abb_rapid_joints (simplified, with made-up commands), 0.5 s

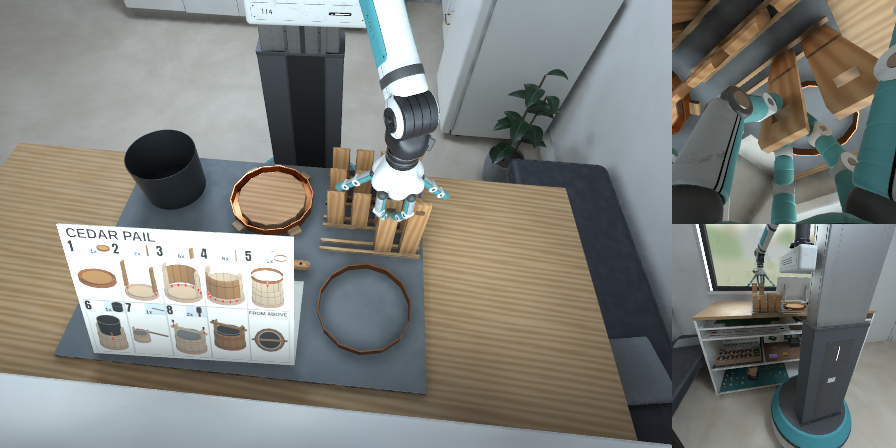R joints -23 53 74 0 53 27, 659 259 1021, 0 0 -100, 100 -6 0, 16, tips 0 -16 147, 112 -36 130, 10 13 147, -10 13 147, -112 -36 130. Torso joints 841. Base. Camera 1164 150 1704, -56 -1 -83, -3 100 2
MoveAbsJ [-23.2,53.1,74.3,0.1,52.7,26.6], v10, fine, tool0;
g_MoveTo 16.3;
Set_thumb [0.0,-15.9,146.9];
Set_index [111.6,-36.4,130.4];
Set_middle [9.8,13.0,147.3];
Set_ring [-9.8,13.0,147.3];
Set_little [-111.6,-36.4,130.4];
Set_torso [841.2];
Set_base [0.0,0.0,0.0];

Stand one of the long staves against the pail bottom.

MoveAbsJ [-23.2,54.4,74.0,0.1,51.5,26.5], v30, fine, tool0;
g_MoveTo 0.0;
Set_thumb [0.0,-3.1,141.3];
Set_index [110.1,-35.4,131.9];
Set_middle [1.9,2.8,142.0];
Set_ring [-1.9,2.8,142.0];
Set_little [-110.1,-35.4,131.9];
